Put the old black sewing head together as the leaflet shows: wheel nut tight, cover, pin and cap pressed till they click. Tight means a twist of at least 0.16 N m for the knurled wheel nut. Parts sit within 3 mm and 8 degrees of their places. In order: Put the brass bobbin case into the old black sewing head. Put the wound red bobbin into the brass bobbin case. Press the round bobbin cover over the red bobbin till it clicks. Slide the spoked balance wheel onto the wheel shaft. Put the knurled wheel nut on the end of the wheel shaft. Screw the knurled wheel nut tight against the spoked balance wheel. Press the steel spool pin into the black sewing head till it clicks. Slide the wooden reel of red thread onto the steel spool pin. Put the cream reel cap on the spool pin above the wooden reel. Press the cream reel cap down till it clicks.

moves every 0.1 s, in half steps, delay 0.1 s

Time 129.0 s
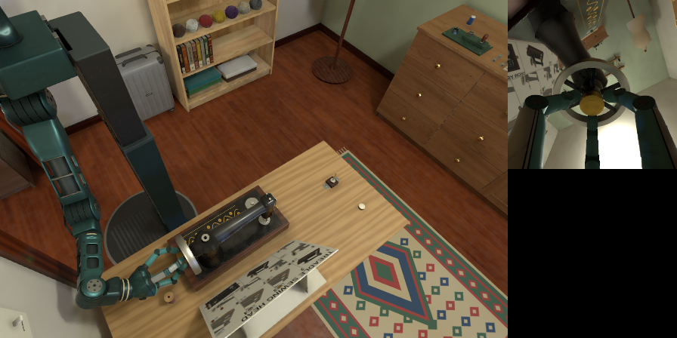C557 R449730315581500559462424552041t500471651i524514651m475515651e369721352

R500502500413502436500t500498501i502501501m498501501
R500502500420502441500i502501501
R500502498447502462500
R500502498476502484500t500499500
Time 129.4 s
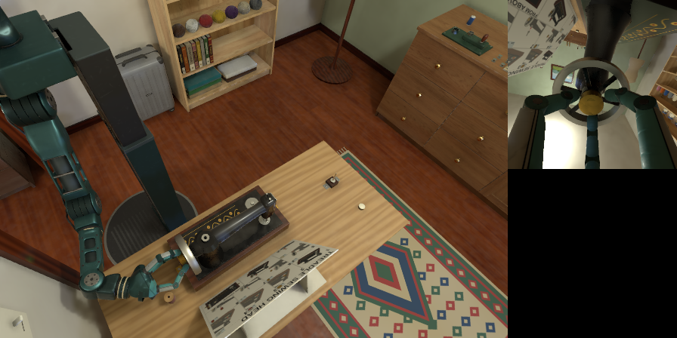C557 R449730315581500558443486581046t500469652i527516653m473516652e367724357

hold
hold
R500500502502498500500t500501501i497499500m502499500
Rt500504501i495497500m504497500
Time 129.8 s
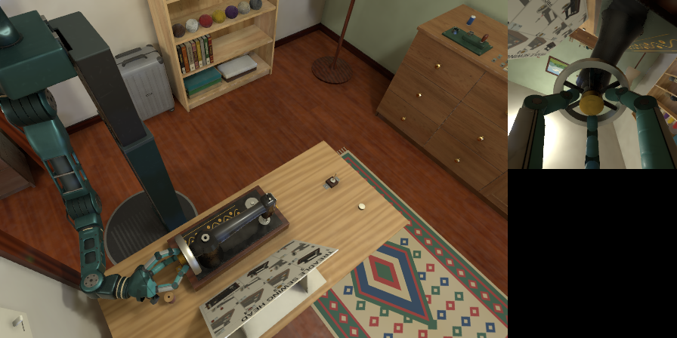C557 R449730315582500558443492582047t500468652i527516653m473516653e367724357

R500500500502500502500t500505500
R500500500505500503500t500506500i496497500m505497500
R500500500514500509500t500505498i494496498m506497498
R500500500526500519500t500515494i482489491m518490491
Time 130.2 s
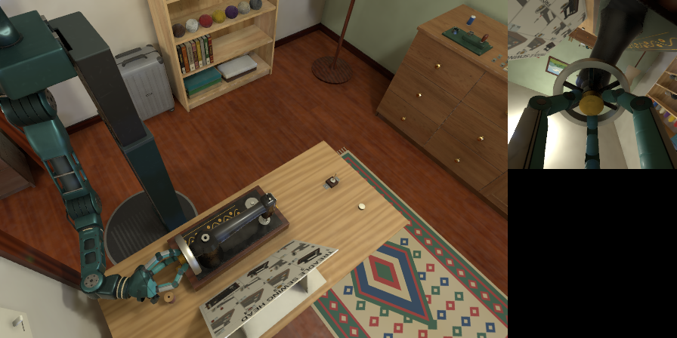C557 R449730315581500558442488581035t500473653i522513653m477513653e367724357

R498498502551500539500t500523489i473484483m528484483
R498498500574500554500i475486484m526485484
R498498498588500562500t500520491i478487487m524486486
R498500498591500565500t500518492i479488488m523487487
